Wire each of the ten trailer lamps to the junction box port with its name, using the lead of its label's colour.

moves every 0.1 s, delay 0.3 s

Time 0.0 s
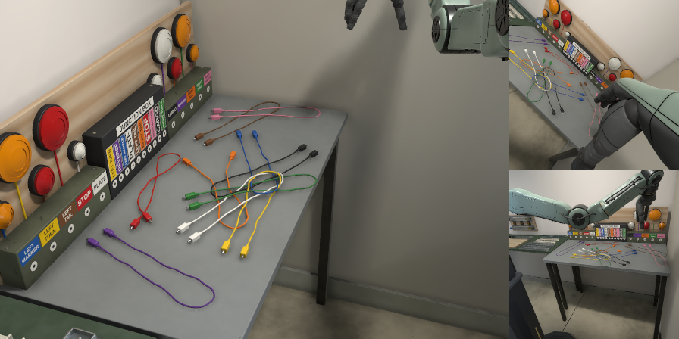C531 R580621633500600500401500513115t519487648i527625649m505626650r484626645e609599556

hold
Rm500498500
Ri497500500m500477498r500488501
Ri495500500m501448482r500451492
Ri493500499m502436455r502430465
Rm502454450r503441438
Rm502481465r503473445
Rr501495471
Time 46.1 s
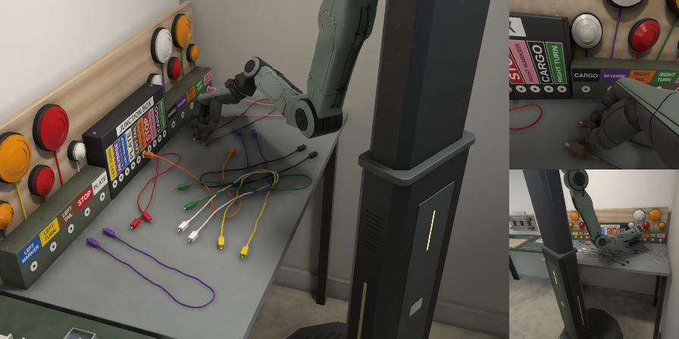C531 R456709645468587462424500565006t520538648i521574650m508552589r487548580e538659573

R500500500t500499500i499500500
R500496500t500506498i500494498m500500499r500500499
R500491500t501512496i502488495m500500496r500500496
R500483500t501509497i502491497
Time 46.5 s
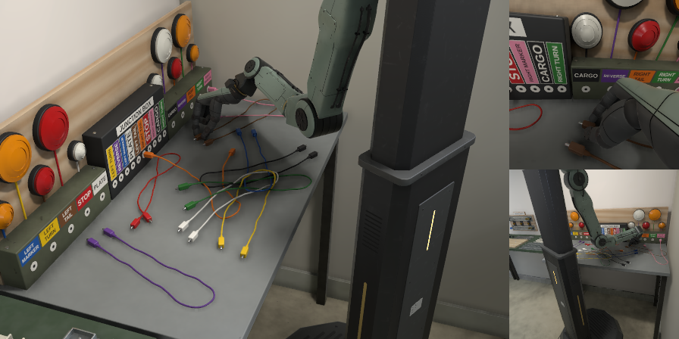C531 R456709645468587462424500565002t520540649i522570650m508553589r487548580e538659573

R500477499t501507498i501494498m500500496r500500496
R500480500m500500496r500500497
R500487500t501506499m500500496r500500497
R500494500m500500496r500501497
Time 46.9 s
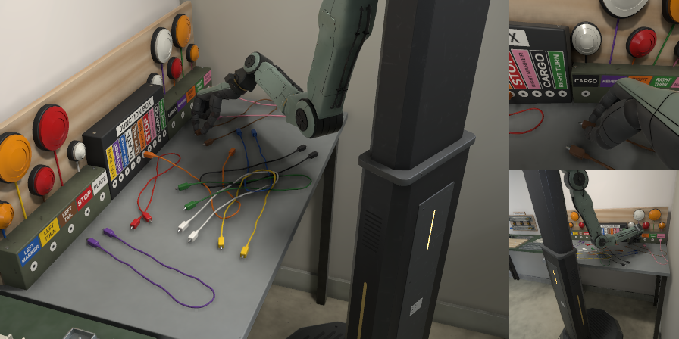C531 R456704645468587462424500565001t520541648i522569649m508553586r487548576e538659573

R500498500m500500496r500501497
Rt501507498r500501497
Rm500500497r500501497
hold
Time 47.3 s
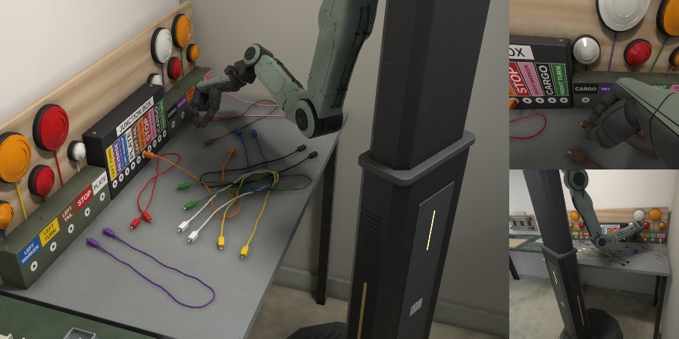C531 R456699645468587462424500565001t519541648i522569650m508553581r487549572e538659573

R498499497500502500500m500501497r500501498
R496498493500505500500
R494497485500509501500r500502499
R491496479500513501500
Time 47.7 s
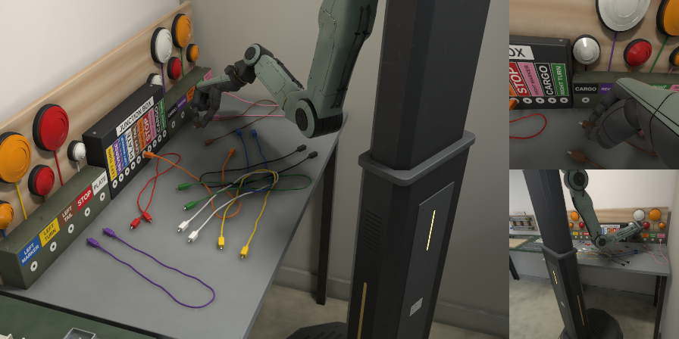C531 R456699645467587462424500565001t520541648i522569650m508553577r487550569e538659573

R489495474500516500500t501508498i501493498
R487494471501518500500t501510497i501491497
R487496470501518501500t502511497i502489497
R487497470501518501500t502514496i502486495
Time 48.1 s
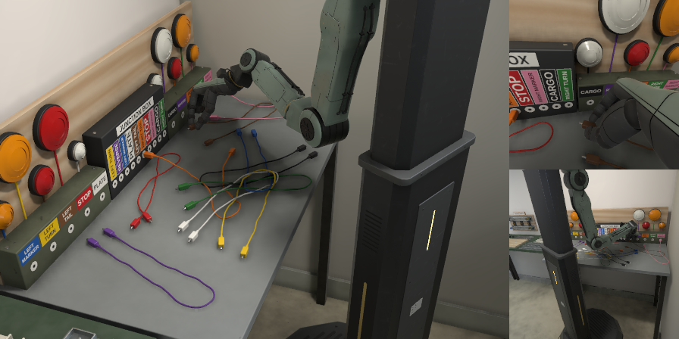C531 R452697638461587468435499576002t519541648i522569650m508554576r487552567e541661565

R487499472501518501500t502516495i502484494
R488499474500517501500i503484494
R488500475500516501500
R488500475500515501500t503516495
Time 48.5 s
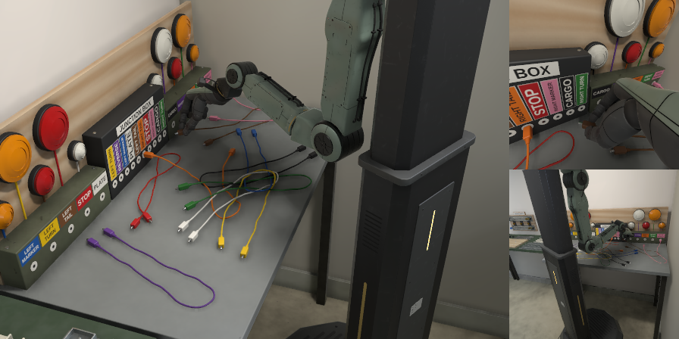C531 R445696626454587481459498591001t519542648i522569650m508554576r487552567e547662551

R488500474500515500500
R488500473501517500500
R487500472501518500500
R488501470500518500500
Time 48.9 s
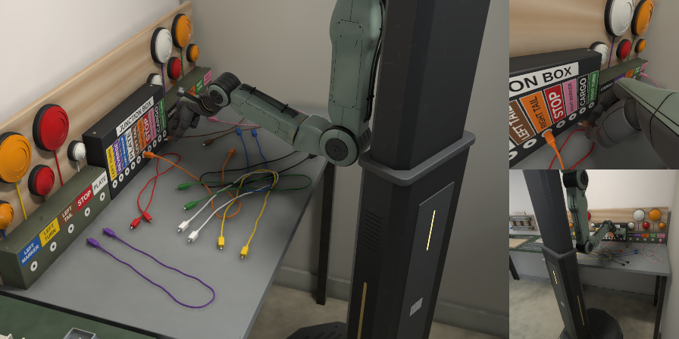C531 R440696615450586494482497598000t519542648i523569650m508554576r487552567e551662548

R490501469500519500500
R490502471500518500500
R490504474500516499500
R490507480500513499500
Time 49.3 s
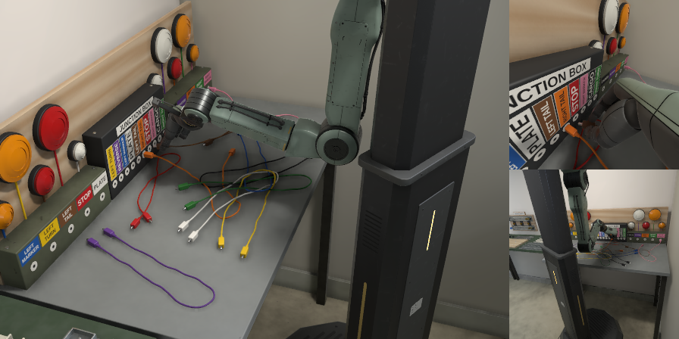C531 R434696603450586509509495599000t519542648i523569650m508554576r487552567e548662549

R490509487500509499500
R491509495t504513496i501487495
R493508499499501500500t503508498i500492497
Rt503506498i500494498
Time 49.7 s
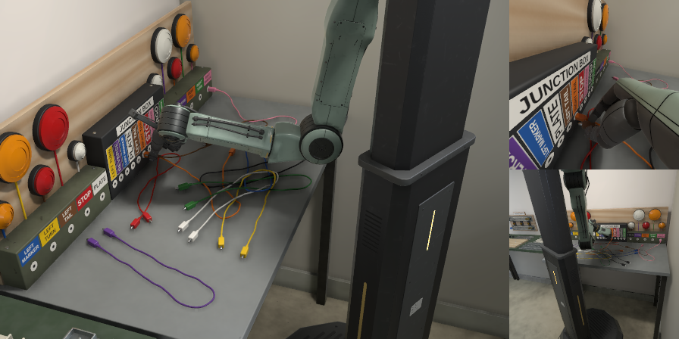C531 R430698593453586521531494595000t519542648i523569650m508554576r487552567e537661549

R500501501
hold
hold
R497501500500501500500
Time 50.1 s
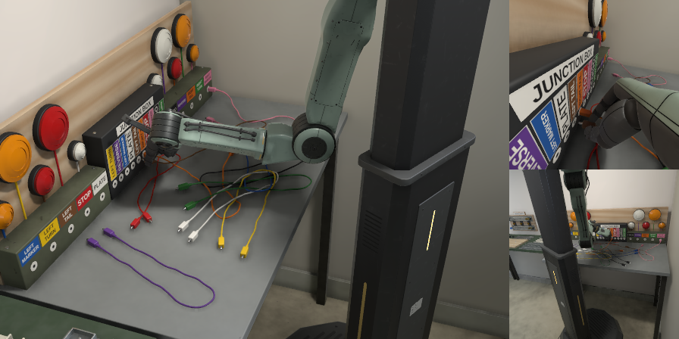C531 R427700593454586521533494594001t520541648i522570650m508554576r487552567e533661549

R494501500500502499500
R493500500
R493501501
R494501501
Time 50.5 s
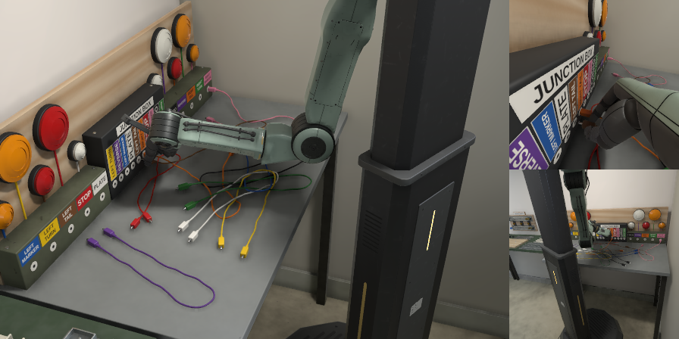C531 R427701593454586522534494594001t520541648i522570650m508554576r487552567e532661549

R496500501
R496500500t502508498i501491497
R495501500t503510498i502489497
Rt504511497i502488496
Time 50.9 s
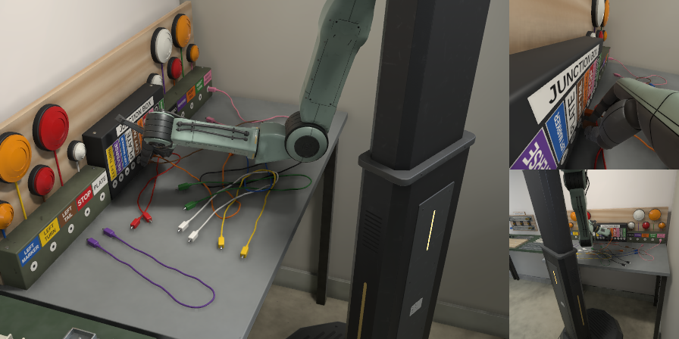C531 R424701593455587522535494593001t520541648i521570650m508554576r487552567e528660549

Rt504513496i502485495
Rt504514496i503483494
Rt504515495
Rt504516495i503481493
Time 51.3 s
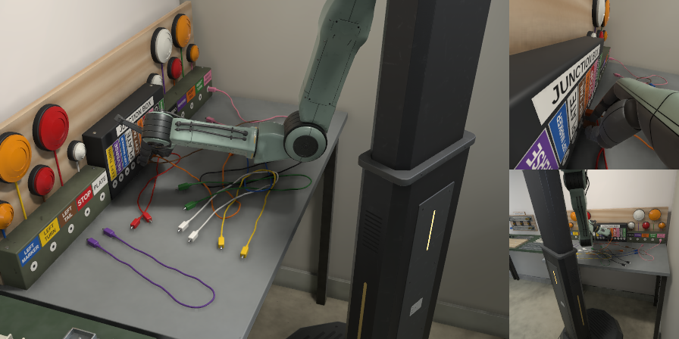C531 R424701593456587522535494593000t519543648i521570650m508554576r487552567e528660549

Rt504518494i503479492
R496500500
Ri504479492
R495501500
R494501500
R493501499
R493501499
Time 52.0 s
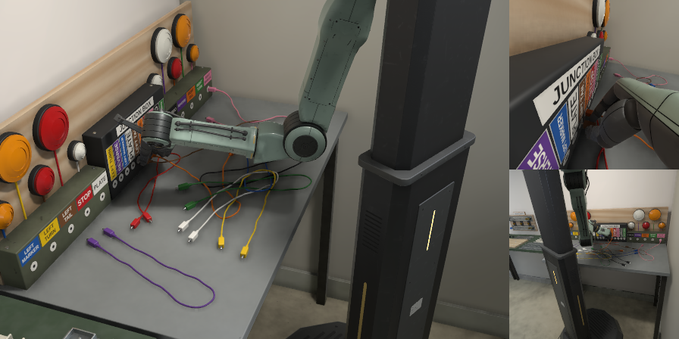C531 R423701593456587522535494593000t519543648i522570650m508554576r487552567e527660549

R492501500
R491501500
R491501499
R491501499
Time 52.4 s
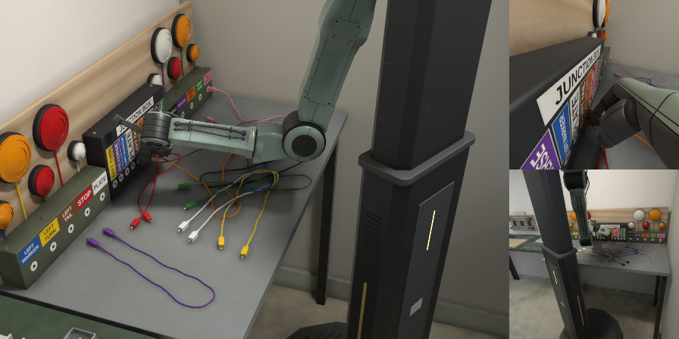C531 R423701594456587522535494593000t519543648i522570650m508554576r487552567e526660549

hold
hold
hold
R498501499t506516495i503480493
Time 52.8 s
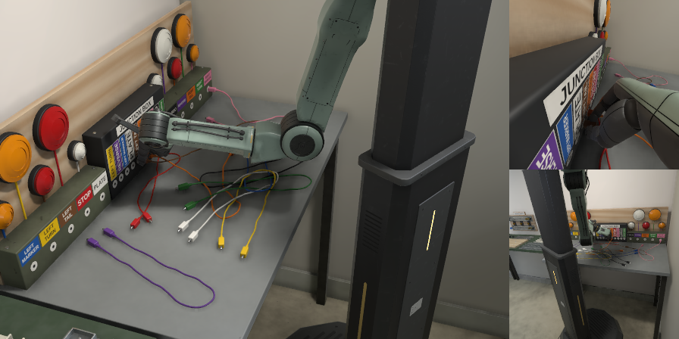C531 R422701594456587523536494593000t519544648i522570650m508554576r487552567e525659549

R501500499t505511496i502485495
R501500499t500504499i500495499
R500499499t498500500i499500500
R500498499i500501500
R500497499t499500499
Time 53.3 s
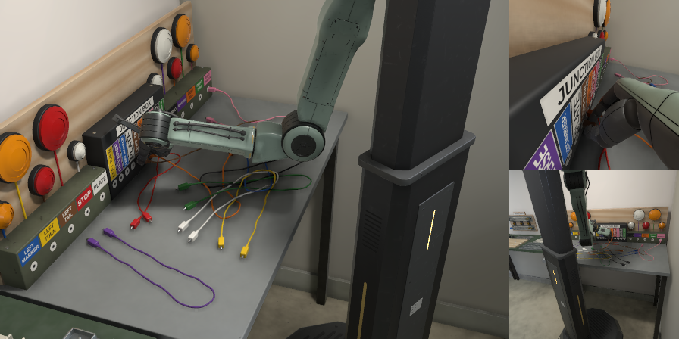C531 R422701594456587522535494593000t521543648i522570650m508554576r487552567e526660549

R501495499t500499499i501500499
R502493499i500500499
R504493499t500499500
R506493499t500497501i499503500m500499505r500498504
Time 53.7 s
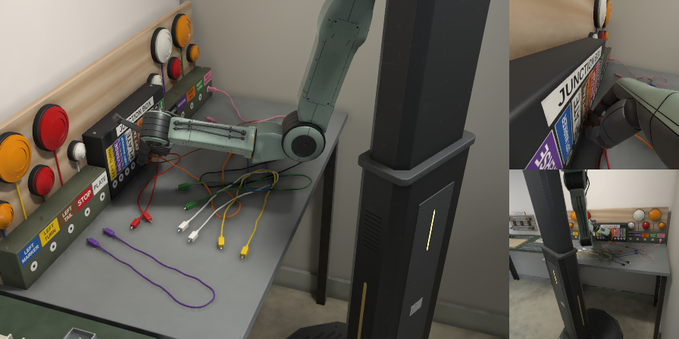C531 R422700593455587522535494594002t519542648i522573651m508554576r487552567e527660549

R511489497t500495501i499504500r500497507
R516486495501499500500t501495501i499504500m500499509r500497508
R518486493500495500500m500500506r500499507
R517489491500491500500m500501505r500500505
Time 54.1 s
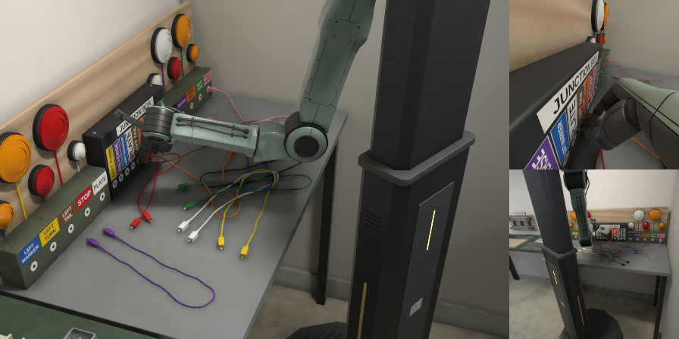C531 R425697593455587522535494594005t519540648i522574650m508553578r487551570e528660549

R512494491500487500500m500500503r500500503
R506499491499484500500m500500503
R502501492499482500500
R501502492500481501500m500500502
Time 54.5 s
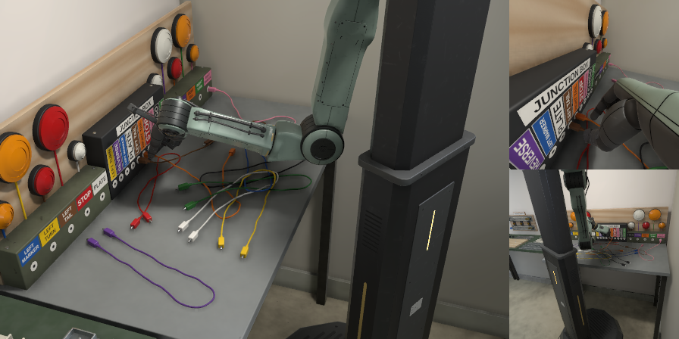C531 R432691589453587518525494597010t520536648i521577650m508553586r487549578e537661549

R501502492500481501500r500500501
R501502492499482500500
R500502492499482500500
R499502492500481501500
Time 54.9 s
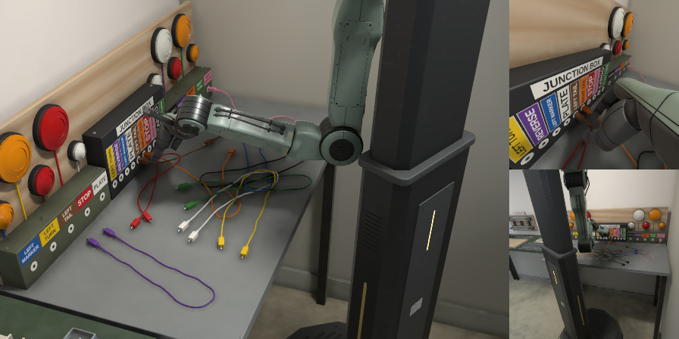C531 R432692584450587504498495600010t520535648i521577650m508553589r487549579e548662549

R500502492500481500500
R500502492499481500500
R500502492499481500500
R500502492499482500500
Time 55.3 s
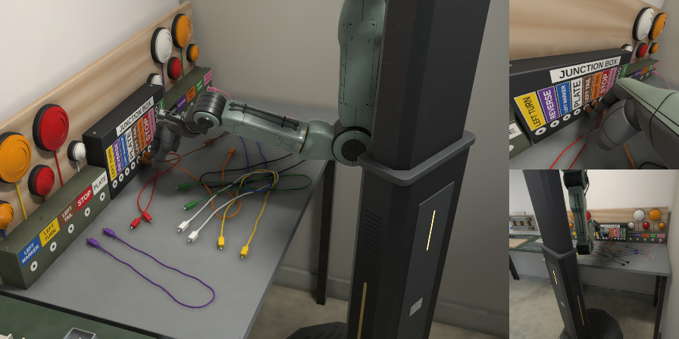C531 R432693580452587489470495595010t520535648i521577650m508552589r487549580e556662548

R499502492499482500500
R499502491500481500500
R499501491500481500500
R500502492499481500500
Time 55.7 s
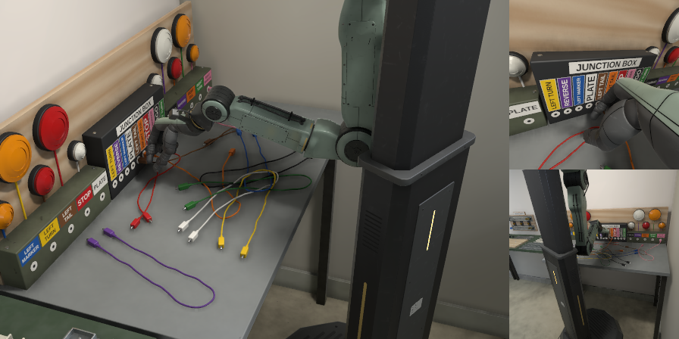C531 R432694576457587475444497583010t520535648i521577650m508552589r487549580e559662547

R499502492499481500500
R499502491500481500500
R499501491500481499500
R499502491499481499500
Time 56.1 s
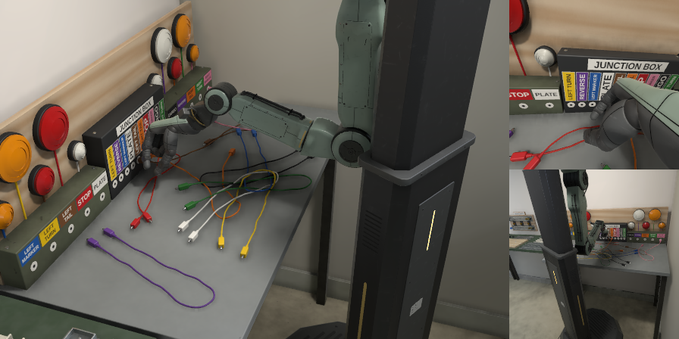C531 R432694571466587463423497564010t520535648i521577650m508552589r487549580e557662546

R498501491499481500500
R498502491500481499500
R499502491500481499500
R499502490499482499500
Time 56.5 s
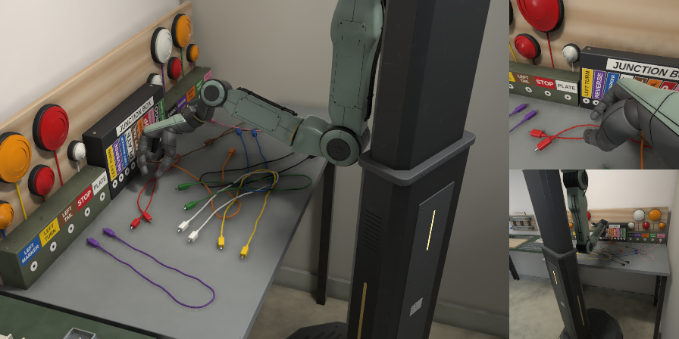C531 R432695567479587455408498539010t520535648i521577650m508552589r487549580e551662548

R498502490499482499500
R498502491500481500500
R498502491500481500500
R499503490500482499500
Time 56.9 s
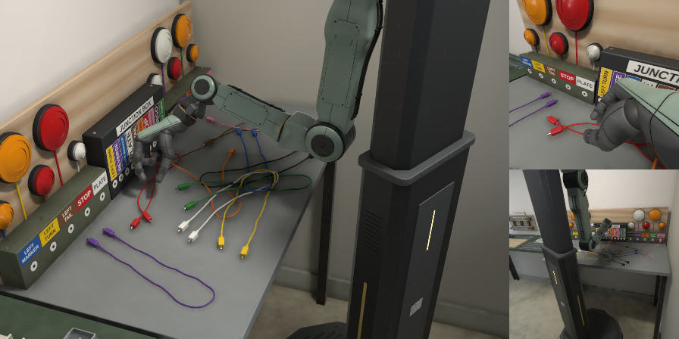C531 R432696562493587450401499512010t520535648i521577650m508552589r487549580e543662552

R499503490500481499500
R498503490500481499500
R498502489500482499500
R499502489500482500500
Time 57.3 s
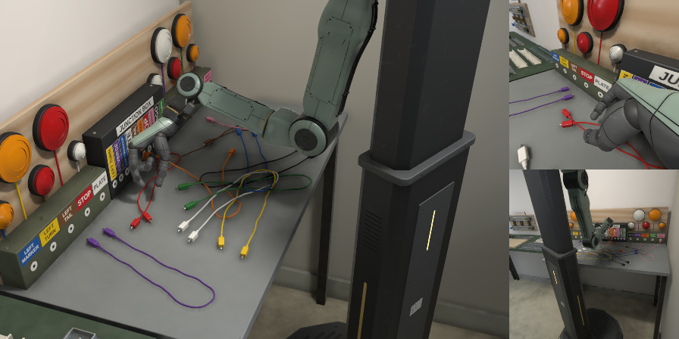C531 R432697558508587451402499483010t520535648i521577650m508552589r487549580e534661557

R499502490500483500500
R499502492500486499500
R499501495500490499500
R499500497500494500500
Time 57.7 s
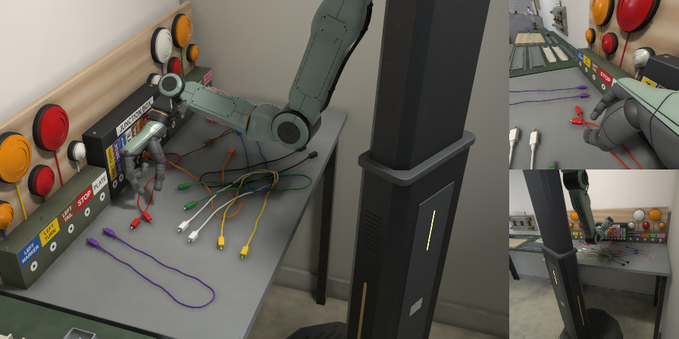C531 R431698553522587455410500456010t520535648i521577650m508552589r487549580e524658561

R500500498
hold
hold
hold
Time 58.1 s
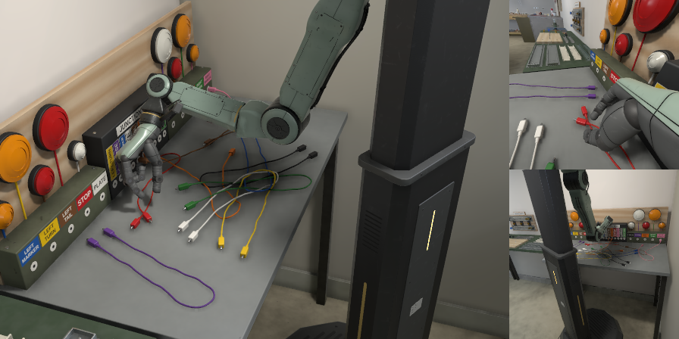C531 R431699551528587459417500444010t520535648i521577650m508552589r487549580e517656563

R501504492
R503508482
R506512472
R506514468
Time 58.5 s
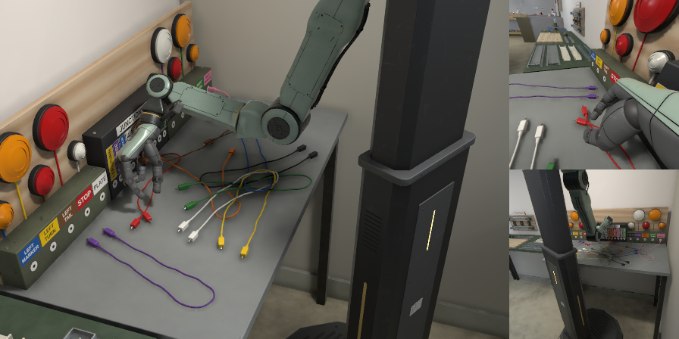C531 R431699551528587459417500444010t520535648i521577650m508552589r487549580e517656562

R504516476
R501516489
R497511499
R494506505
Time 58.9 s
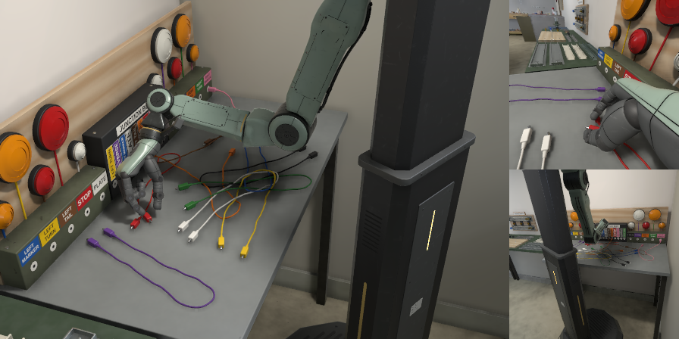C531 R433705539528587459417501444010t520535648i521577650m508552589r487549580e521658558

R493503508
R493501509
R494501508
R496502506
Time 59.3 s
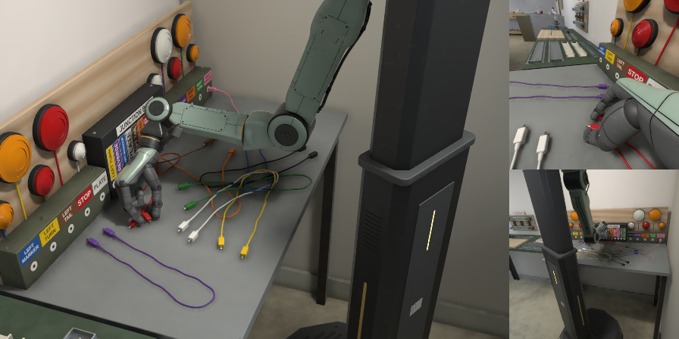C531 R432709539528587459417500444010t520535648i521577650m508552589r487549580e521658558

R498502504
hold
Rt498499500
Rt497499500
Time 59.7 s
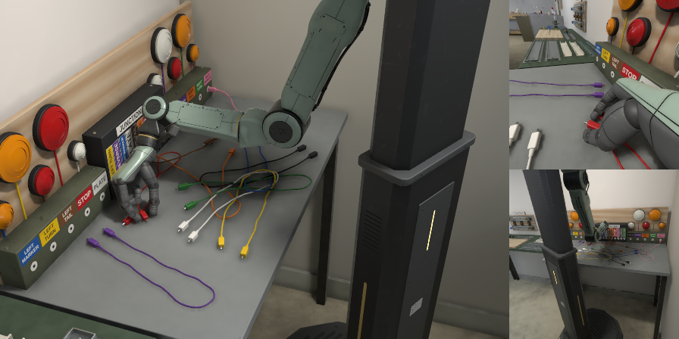C531 R429710542528587459417500444010t521535648i521577650m508552589r487549580e518656559

hold
R500501501
R499500502t498504499i500496499m500500499r500500499
R497500504t499508498i501492498m500500496r500500496
R497500505t499499500i500501500m500500501r500499500
R497499504r500500501
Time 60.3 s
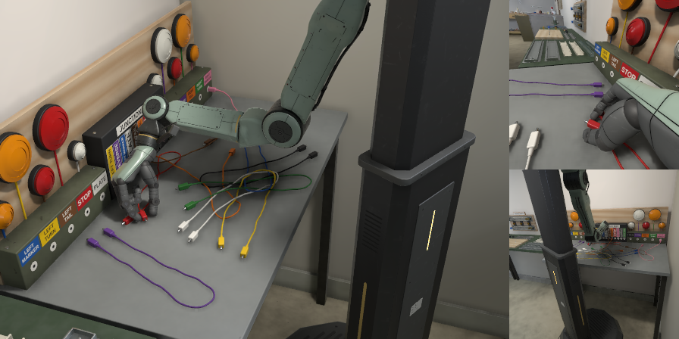C531 R429710542528587459417500444010t521536648i521577650m508552589r487549580e517656560

R498499502t500494502i499505502
R499499501i499502501
hold
Rt500504500i500497500
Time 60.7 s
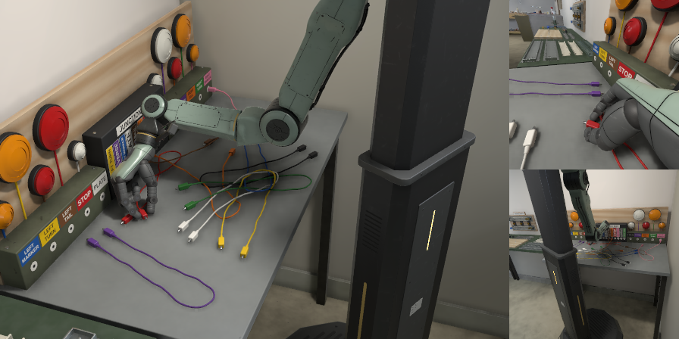C531 R428709544528587459417500444007t520537648i521576649m508552589r487548579e516656560

Rt500508500i501494500
Ri501494500
Rt500506500i501493500
Rt500506500i501494500
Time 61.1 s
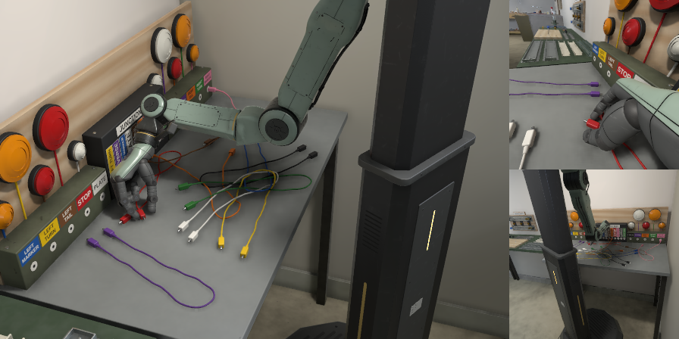C531 R428709544528587459417500444011t520535649i520577650m508552590r487549580e516656561

Rt500505498i501495498
Rt501511496i502489496m500500497r500500497
Rt501517493i502483493m500499496r500500496
Rt502518493i503482493
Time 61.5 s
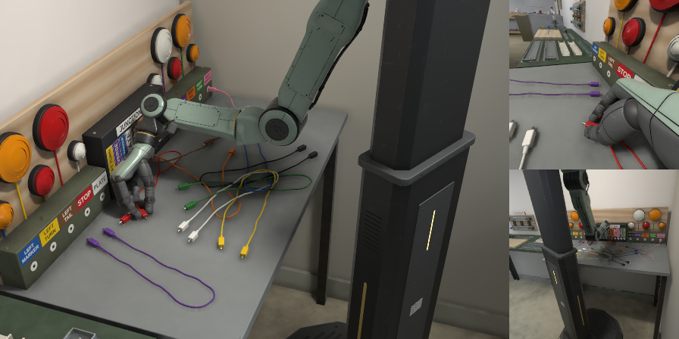C531 R428709544528587459417500444001t520542650i521571651m508552590r487549580e516656561

Rt502518494m500500496r500500497
Rm500500496r500500497
R500501500m500500496r500500497
Rm500500496r500501497
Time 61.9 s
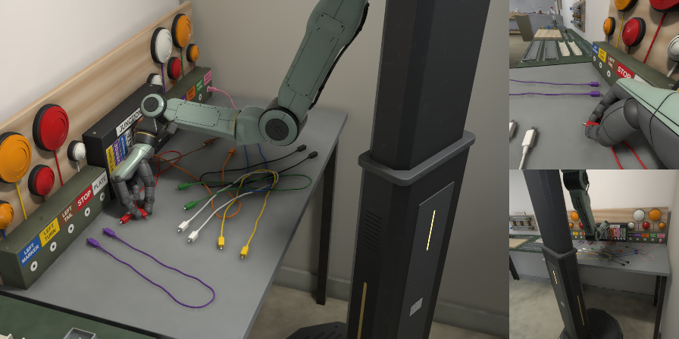C531 R428709544528587459417500444000t519543648i521570650m508552586r487549576e516656561

Rm500500496r500501497
R500498500
R500494500m500501497r500501497
R500487500
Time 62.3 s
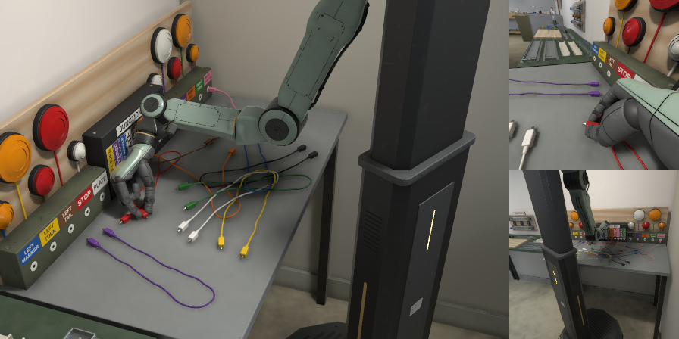C531 R428709544528587459417500444000t519543648i522570650m508552581r487549572e516656561

R500479500
R500478500t503518494m500501498r500501499
R500483500
R500491500
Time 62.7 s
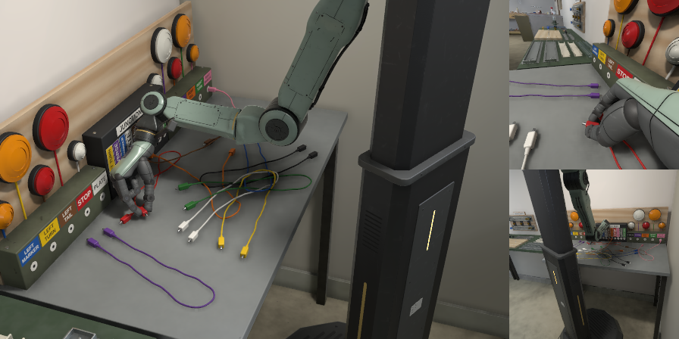C531 R428706544528587459417500444000t519543648i522570650m508553577r487550569e516656561

R500496500499500500500
hold
hold
hold
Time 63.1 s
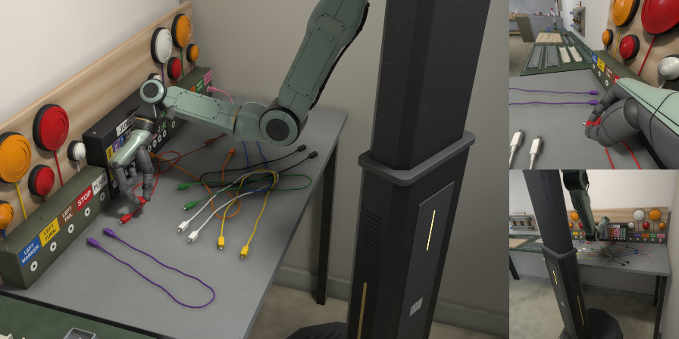C531 R428699544528587459417500444000t519543648i522570650m508554575r487551568e516656561

R500505500
R500511500
R500517500
R500520500
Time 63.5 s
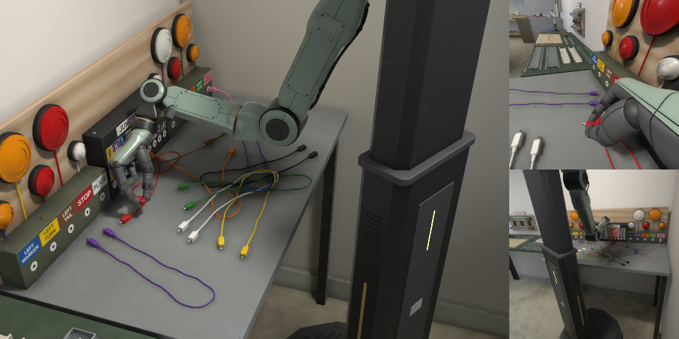C531 R428699544528587458417500444000t519543648i522570650m508554575r487551568e516656561

R500518500
R500513500t503514496i501487496
R500507500t501505499i500495499
Rt500499500i501500500
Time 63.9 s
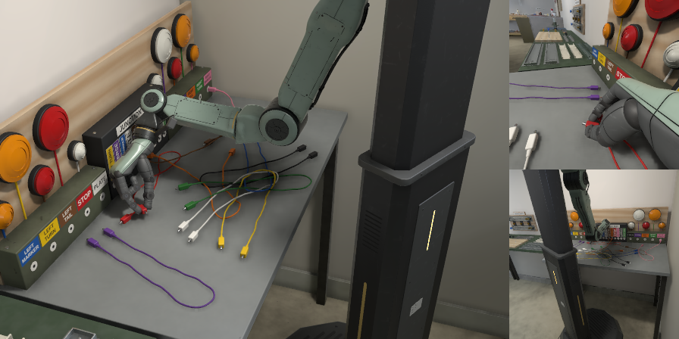C531 R428707544528586458417500444000t519543648i522570650m508554575r487551568e516656561

R500500500i501500500
Rt500499500
Rt500499500i500500499
Rt500498500i500502499
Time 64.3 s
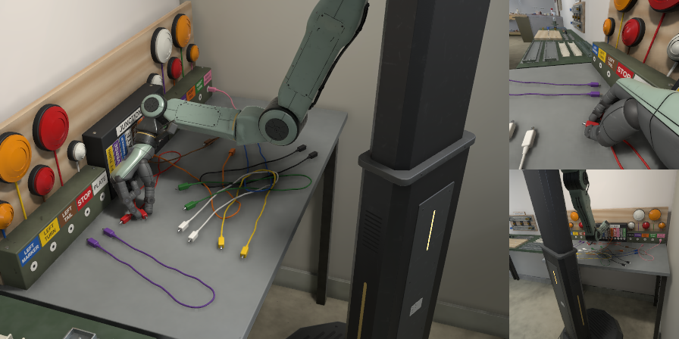C531 R428709544528586458417500444002t520542649i522572651m508554575r487551568e516656561

Rt500497499
Ri499502500
Ri499500500
Rt500499500m500499506r500498505
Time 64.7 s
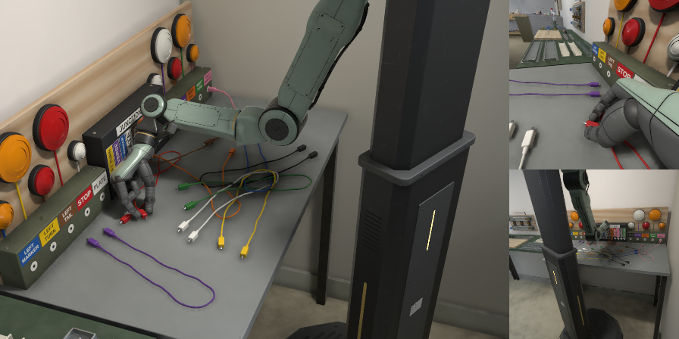C531 R428709544528587458417500444004t520541649i522573650m508554575r487551568e516656561

R499500501t500500501m500497506r500498507
R498500503
R497499504m500500503
R498500503m500500502r500500501
